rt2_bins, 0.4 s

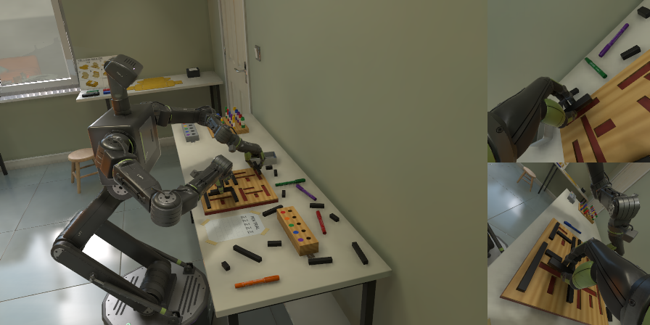R 374 -23 70, 2 22 -97, -22 95 21, 10, tips 16 35 124, 24 60 125, 7 60 125, -10 43 56, -22 42 51. L 514 196 61, 17 12 -98, -96 -20 -19, 10, tips 15 -33 124, 24 -58 125, 6 -57 125, -10 -43 56, -22 -42 51. Base. Camera 606 -1416 832, -9 90 -42, 100 6 -7

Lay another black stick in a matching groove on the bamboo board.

0 122 135 122 129 128 136 255 128 128 128 128 128 128 128 128 128 128 128 128 128 128 128 128 128 128 128 128 128 255 128 128 128 128 128 128 128 128 128 128 128 128 128 128 128 128 128 128
